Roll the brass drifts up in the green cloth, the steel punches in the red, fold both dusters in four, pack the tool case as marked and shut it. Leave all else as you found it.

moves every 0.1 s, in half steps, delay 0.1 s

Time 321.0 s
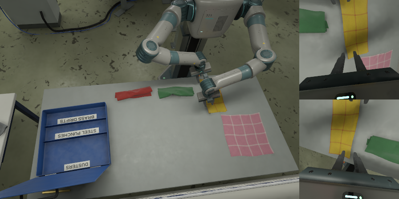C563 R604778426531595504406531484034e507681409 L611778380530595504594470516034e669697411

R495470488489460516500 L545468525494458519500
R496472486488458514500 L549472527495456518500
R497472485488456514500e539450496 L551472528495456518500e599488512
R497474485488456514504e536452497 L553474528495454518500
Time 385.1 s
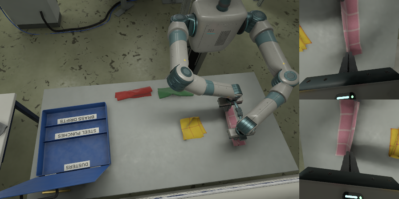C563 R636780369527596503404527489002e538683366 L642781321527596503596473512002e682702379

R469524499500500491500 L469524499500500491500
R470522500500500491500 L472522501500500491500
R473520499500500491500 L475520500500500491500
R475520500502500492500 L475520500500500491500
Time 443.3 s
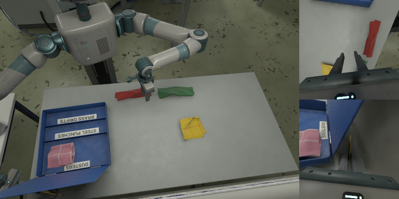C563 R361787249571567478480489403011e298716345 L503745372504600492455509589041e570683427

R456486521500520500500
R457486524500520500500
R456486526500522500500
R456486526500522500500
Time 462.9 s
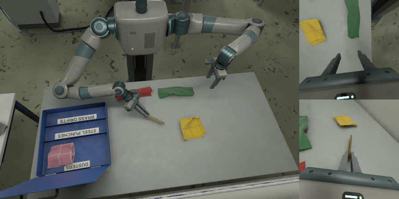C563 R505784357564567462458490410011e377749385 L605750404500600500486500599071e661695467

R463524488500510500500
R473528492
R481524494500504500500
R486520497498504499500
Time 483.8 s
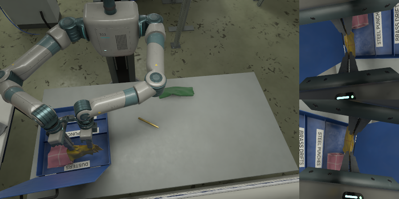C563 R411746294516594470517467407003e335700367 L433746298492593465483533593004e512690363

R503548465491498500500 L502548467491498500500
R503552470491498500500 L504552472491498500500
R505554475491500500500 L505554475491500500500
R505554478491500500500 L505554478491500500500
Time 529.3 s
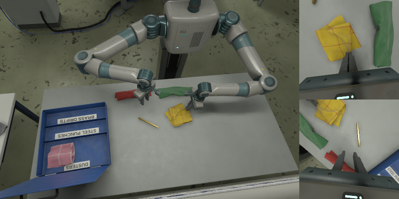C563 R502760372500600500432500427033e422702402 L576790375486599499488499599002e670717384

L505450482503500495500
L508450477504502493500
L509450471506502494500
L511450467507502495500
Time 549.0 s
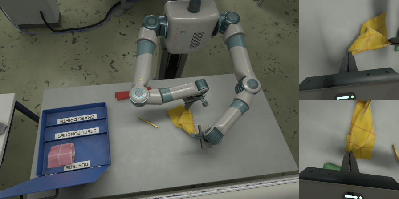C563 R572782375493600499406493465003e494718362 L584785325497597525488475596002e641710375

R506452515501508494500 L497442501487500499500e518460496
R505450516501508494500e495476497 L497438498485500498500
R506448515499510493500e495474497 L497438498485500498500
R506448515499510493500e490472497 L497436498485500498500
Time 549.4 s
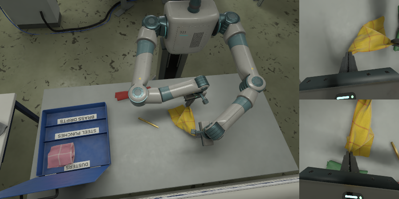C563 R573775376496600500405497469003e493715361 L584777325498598518488482598002e645704375

R503444515499510493500 L496436500487500499500
R502440513500508496500 L494432499489500499500
R499432511501508498500 L491426500491500500500
R495428509500508500500e494438494 L489422499494500499500
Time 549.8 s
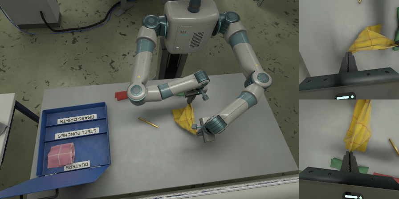C563 R574767378500600500403500474003e492710361 L583767324499599511488489599002e647697375

R493422508500508500500e491416495 L489420499494500499500
R492420507e490416497 L489420499
R492420507502506501500e490426501 L489418499494500499500e485468498
R492418507503506499500 L488418498e483456502
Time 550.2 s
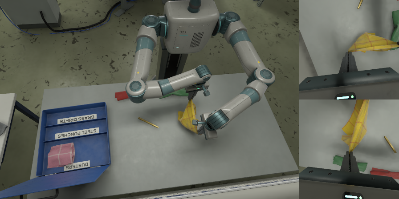C563 R573755379500600499403500478003e491697360 L581756324499600508488492599002e646691375

R492420507503508499500 L488420498494500499500
R492420507502508501500 L488420498494500499500
R492420507500508500500 L489418496
R492420507e491432509 L490418497493498501500
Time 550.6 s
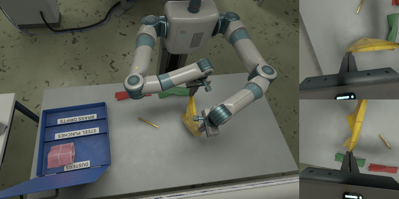C563 R571744379500600500402500482003e490689361 L579744324500600506489494599002e644684375

R492420507500506500500e486418513 L491418495493498501500
R492418507502506501500e485418515 L490418497
R492420510502508501500 L489418496494498499500
R492422510 L489422496494498499500
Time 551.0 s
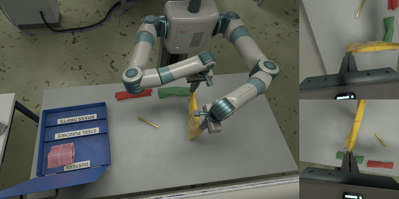C563 R570732379500600499401500485003e489676363 L578732323499600504488496599002e641677376

R493432508503506499500 L491432495492498498500
R495446509 L494446494
R498466508 L498464495
hold
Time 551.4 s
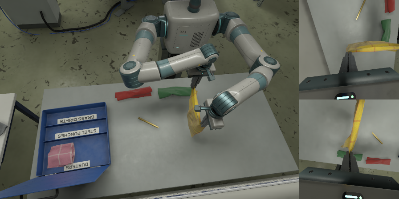C563 R569722379500600499401500488003e488670364 L576722323500600502488498599002e638671377

R501492507
hold
hold
R501500507502500501500
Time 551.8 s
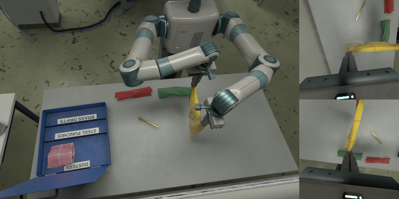C563 R569720379501600499401500488003e488670365 L576720323500600502488498599002e638671377

hold
hold
hold
hold
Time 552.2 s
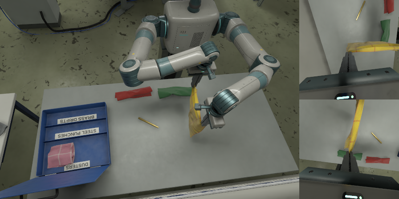C563 R569720379500600499401500488003e488670365 L576720323500600502488498599002e638671377

hold
hold
hold
hold
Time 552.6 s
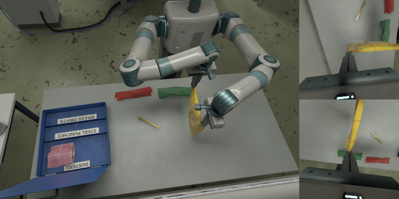C563 R569720379500600499401500488003e488670365 L576720323500600502488498599002e638671377

hold
hold
hold
hold
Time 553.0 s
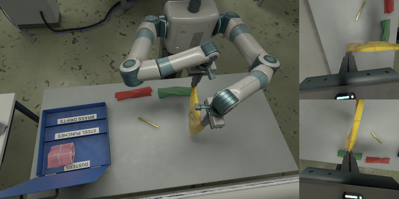C563 R569720379500600499401500488003e488670365 L576720323500600502488498599002e638671377

hold
hold
hold
hold
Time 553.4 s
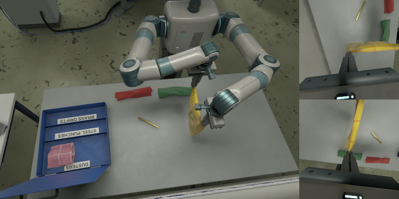C563 R569720379500600499401500488003e488670365 L576720323500600502488498599002e638671377

hold
R495502504 L495500493
R488502500 L488502489
R478506495 L478504486495498502500
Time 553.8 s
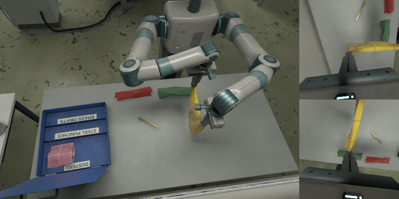C563 R569720379500600499401500488003e487670365 L575720323500600502488498599002e637671377

R469506490e461502508 L470504483
R462508486503500502500e451490514 L465506480
R462510486e455490514 L463508480495498502500
R469518485503500502500e467502509 L471516482495498502500
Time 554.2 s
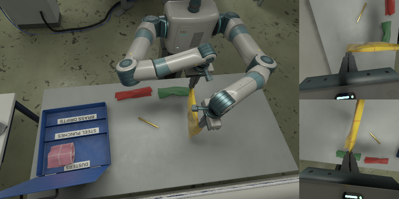C563 R564721377500600499401500488003e481669366 L571721321500600501488499599002e632672376

R482526488503500504500 L484526484494498503500
R503536495502500505500 L504536489495498504500
R524544502501500507500 L524542495496498507500
R542548507 L543546501e558532498
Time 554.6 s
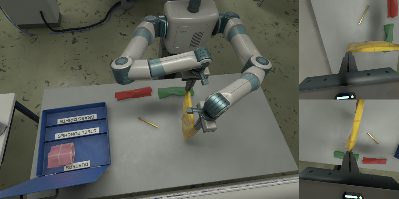C563 R561725374498600500401498488003e481670366 L568725319499600499488501599002e632674376

R551550510502500505500 L553548504496500507500e569530500
R557550513500500504500 L559550505497500505500
R558552514500500504500 L561552506497500505500
R559552513500500504500 L561552506
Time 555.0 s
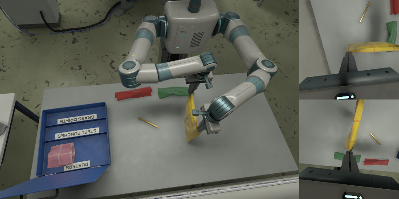C563 R568732375495600500401495488003e490673363 L575732319495600498488501599002e643679376

R561552514 L562552507498498503500
R561552514501500503500 L562552507498498503500
R561552514501500503500 L563552506498498503500
R561552514 L562552505498498503500
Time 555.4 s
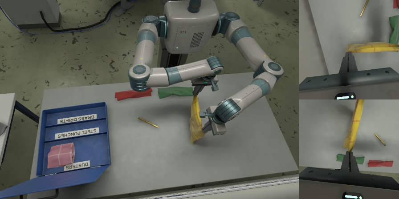C563 R577740376493600500401493488003e500677361 L584740320493600498488501599002e654684377

R561554514501500503500 L561552506
R558554514 L561552506
R558554514501498503500 L561552506499498502500
R558554514 L559552505498500503500e553534516
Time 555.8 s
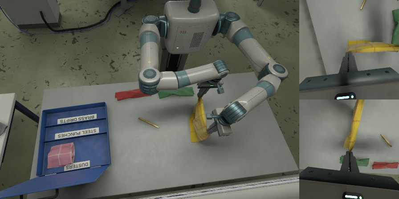C563 R586748377492600500401492488003e510681360 L593748321492600498488501599002e663690379

R558554514 L559552505e552534518
R558554514 L562554505e551534519
R558554514501500503500 L561554506e548534520
R558554514 L559554505497498501500e548536520
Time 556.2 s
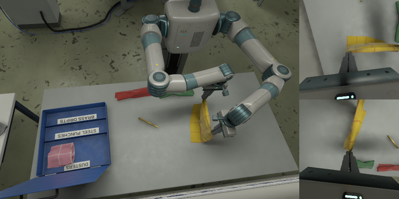C563 R595756378491600500401491488003e520686360 L602755322491600498488500599002e671694382

R558552514 L559552505e546534524
R558554514 L557552504496498503500e545534523
R556552515500500500500 L557550504e544534524
R550548514 L553546504e537532520
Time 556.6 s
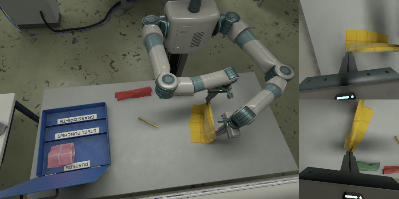C563 R604763379489599500401489488003e530690361 L610764323490599498488501599002e678699386

R545544514 L546542503e532528520
R539540513502500501500 L542540503e527526517
R539536513 L537536503e523520515
R537536512 L537536503497498501500
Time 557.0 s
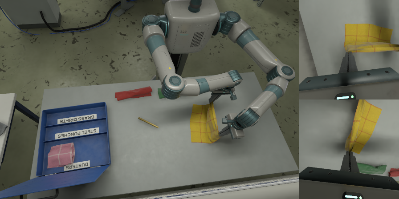C563 R611770380489599499401489488003e537694363 L618770324489599498488501599002e683702389

R537538512 L537536503
R537538512500500500500e541544513 L538534501
R536538513e536546513 L538534501
R536536513 L538534501
